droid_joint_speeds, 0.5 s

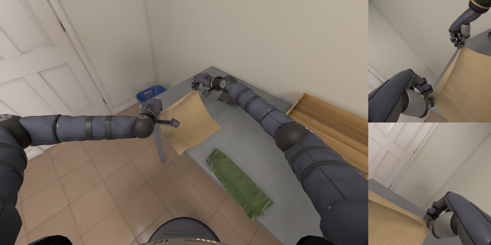R joints 62 19 -60 53 79 -26 -24, 773 -60 141, 37 29 -88, 69 55 47, 0, tips 13 49 120, 20 54 125, 4 56 124, -13 51 122, -27 53 109. L joints 75 40 -100 114 4 -73 96, 591 115 141, 45 0 -89, -89 1 -45, 0, tips 15 -44 121, 21 -59 125, 4 -58 125, -12 -53 122, -28 -55 110. Torso joints 718. Base. Head 0 50. Camera 127 0 625, 64 0 -77, 0 -100 0

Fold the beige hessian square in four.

[0.11, -0.33, 0.17, -0.59, 0.32, -0.04, -0.58, 1.00, 0.000, 0.000, 0.000, 0.000, 0.000, 0.000, 0.000, 0.000, 0.000, 0.000, 0.000, 0.000, 0.000, 0.000, 0.000, 0.00, 0.00, 0.02, -0.14, 0.02, 0.14, -0.04, 1.00, 0.000, 0.000, 0.000, 0.000, 0.000, 0.000, 0.000, 0.000, 0.000, 0.000, 0.000, 0.000, 0.000, 0.000, 0.000, -0.001, 0.000, 0.000, 0.000, 0.00, 0.00]
